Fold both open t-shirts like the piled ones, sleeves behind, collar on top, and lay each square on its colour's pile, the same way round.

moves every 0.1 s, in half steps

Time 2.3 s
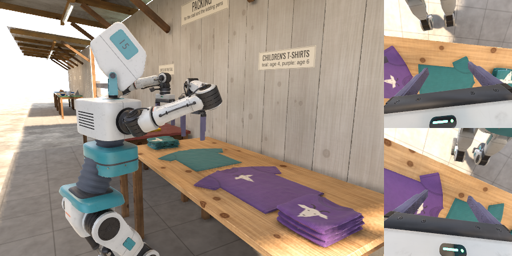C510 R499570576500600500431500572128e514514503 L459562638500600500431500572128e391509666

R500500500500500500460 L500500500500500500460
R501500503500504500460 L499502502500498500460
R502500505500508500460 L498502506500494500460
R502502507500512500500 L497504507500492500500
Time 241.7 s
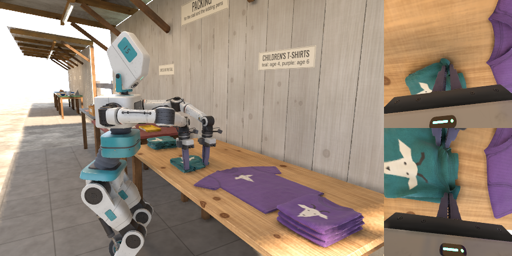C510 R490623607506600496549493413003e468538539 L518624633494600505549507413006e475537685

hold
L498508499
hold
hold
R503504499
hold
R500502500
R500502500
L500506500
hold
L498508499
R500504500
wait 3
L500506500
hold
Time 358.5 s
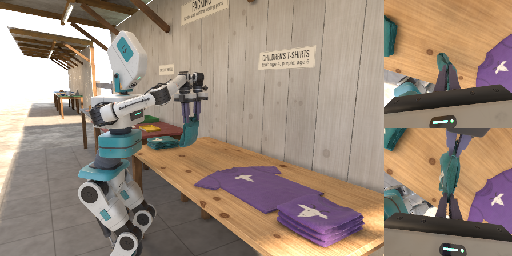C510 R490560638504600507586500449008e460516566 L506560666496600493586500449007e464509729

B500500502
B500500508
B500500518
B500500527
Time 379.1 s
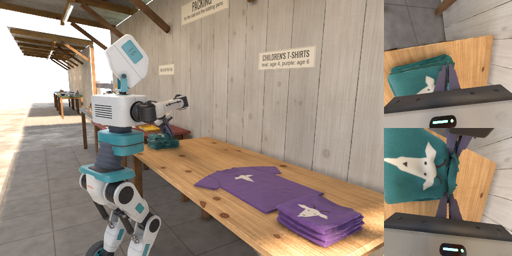C510 R461603744543584533574447540007e481532665 L445602771550584520572447545007e338530754

R500500500507502488500 L500500500507500488500
R500500500
R500500500501500498500 L500500500501500498500
hold
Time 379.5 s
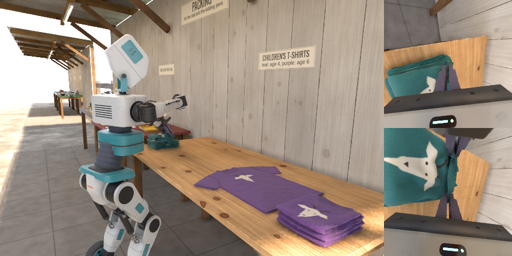C510 R461602744547581535571441538007e479532666 L445602771555581523569441543007e335531753

L500500500
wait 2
R504496501500500500533 L504498501502500501533
R507494503 L506496502502502501500
R509492504 L507492505
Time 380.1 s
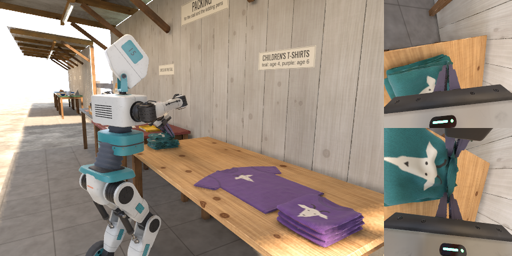C510 R462602744547581535572441538007e480531666 L446602772554581523569441542013e336530754

R507492505 L509492505
R507492505 L507492505
R505494504 L505494504
R504496501 L504496501
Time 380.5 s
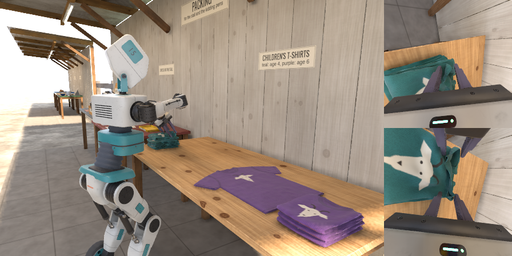C510 R464600745547581535571441538040e480531665 L448600773555581523569441542040e337530754

hold
hold
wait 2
R502500501 L504500501
R505500504500498500500 L505500504498498499500
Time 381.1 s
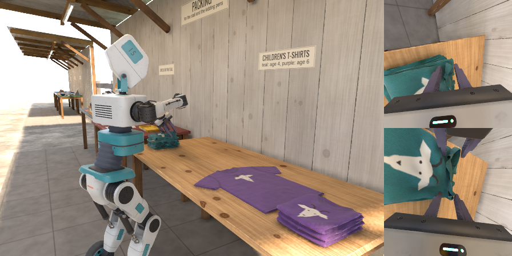C510 R464600745547581535571441538040e480530665 L448600773555581523569441542040e338530754

R507500505 L507500505497498501500
R509502505499500502500 L509500505
R511502506 L511502506499502502500
R512500507499500502500 L512502507
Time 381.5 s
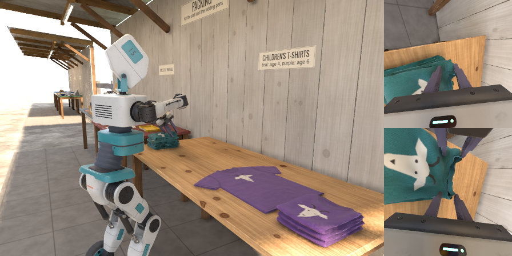C510 R466600746546581535572442539040e481531665 L450600774554581522570443543040e340530754

R514500508499500504500 L514500508499500502500
R518502509 L515500510499500504500
R519502512499500504500 L519502512499500504500
R519502512 L521502512
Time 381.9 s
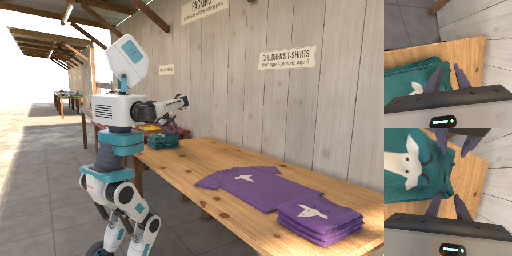C510 R470600749544583534573445539040e482531664 L454600777552583521571445543040e345530754

R521500512499500504500 L521500512499500504500
R523500513497500503500 L523500513
R528502515 L528502515499500502500e537494497
R530502518499500504500 L530502518499500504500e540498496
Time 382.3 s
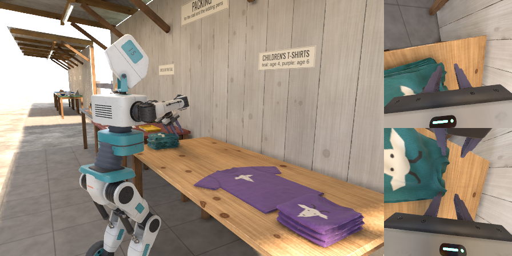C510 R476601752543584533574447541040e482532664 L460601780550584520572447544040e352530754

R528502517 L530500518497500503500e540504496
R525500514499500504500 L525502514497500503500e534506496
R515498510499498504500 L515498510499500504500
R509494505498498506500 L509494505499500504500
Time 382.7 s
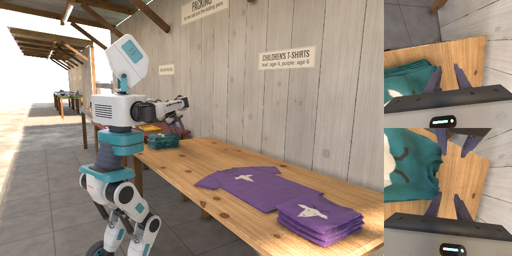C510 R480601755539586532576450542040e482533664 L464601783547586518574450545040e360531753

R504480501496500505500 L504480501498500506500
R502464501495500507500 L502464501497500507500
R498456499496500509500 L500456500495500509500
R499456497494500511500 L498456499494500511500
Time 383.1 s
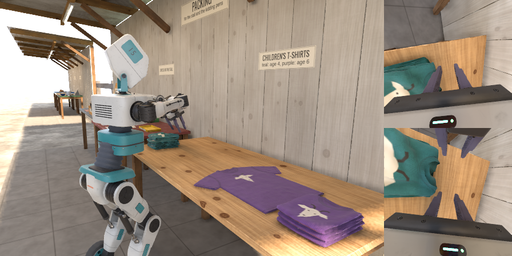C510 R481593754534590529579456543040e482531664 L465593783542590515577456547040e364528752

R491458495493500512500 L491458495493500512500
R483460494493500512500 L484460492493500512500
R478462490493500512500 L479460488492502514500
R475464486491498514500 L475464486492502514500
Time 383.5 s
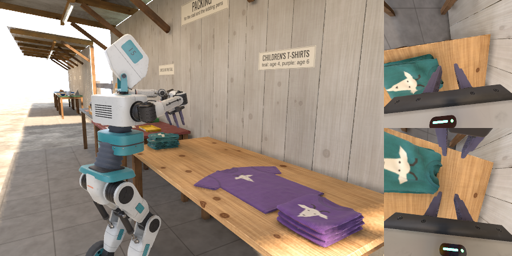C510 R477584753524594523583467546040e480527664 L461584780533594509581467548040e368523750

R476466484491498514500 L473468486492500514500
R474470484493500512500 L473472486492500514500
R475476486493500512500 L477474487493500512500
R479480488494500511500 L479478488494500511500
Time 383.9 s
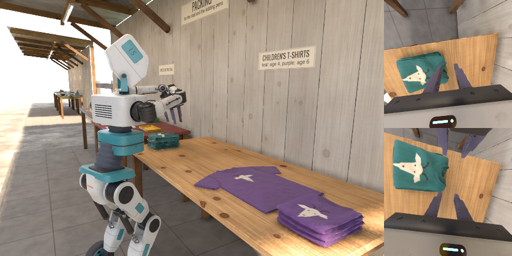C510 R471578749515597518585478548040e478524665 L455577777523597504584478550040e370519748

R482484491495500509500 L483482489496500509500
R486486492495500507500 L486488492497500507500
L491494496
R498500499
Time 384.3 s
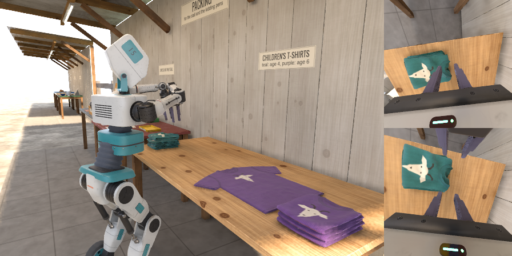C510 R469575748511598515586483549040e477522665 L453575776519598502585482550040e370517747

hold
hold
R503500497500500500503 L500502500500504500503
R505500493 L499502497502508501500
R508500490500498500500 L497500497502512501500
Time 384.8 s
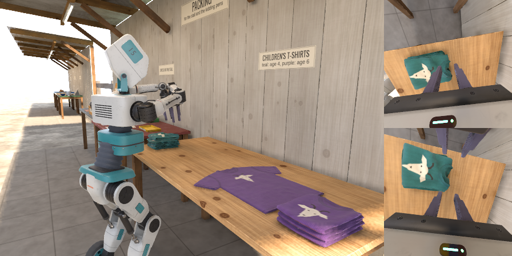C510 R469575747511598515586482549040e478522665 L453575776519598502586482547040e370518747

R511500489 L496500499504514501500
R511500489 L496500499504516501500
R511502487497498501500 L497500497504518501500
R515502484497496501500 L498500495504520501500
